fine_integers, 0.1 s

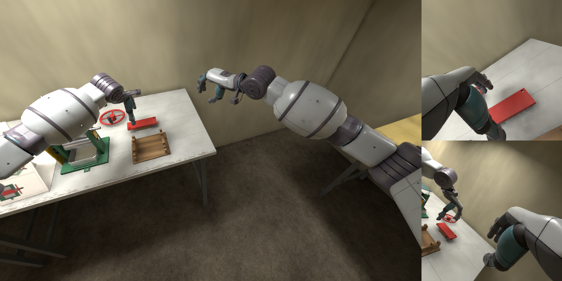R 804 16 262, 36 40 -85, 59 61 53, 38, tips 21 29 153, 33 88 155, 9 87 154. L 853 405 115, 3 1 -100, -94 -34 -3, 102, tips 21 3 154, 34 -119 155, 9 -120 155. Base. Head 0 48. Camera 174 -1 660, 67 0 -74, 0 -100 0
80374,1601,26164,10556,26418,7720,3829,2137,2863,15322,3344,8750,15481,888,8712,15438,85304,40461,11534,-25516,17849,-207,10247,2136,319,15371,3365,-11946,15478,899,-11989,15479,0,0,0,-4,8350

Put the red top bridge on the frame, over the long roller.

80275,1651,26270,10540,26414,7735,3868,2134,2873,15322,3347,8754,15478,884,8716,15434,86171,39845,10333,-25657,17948,-63,10253,2142,310,15374,3371,-11951,15476,903,-11966,15479,-15,1,0,-7,8348
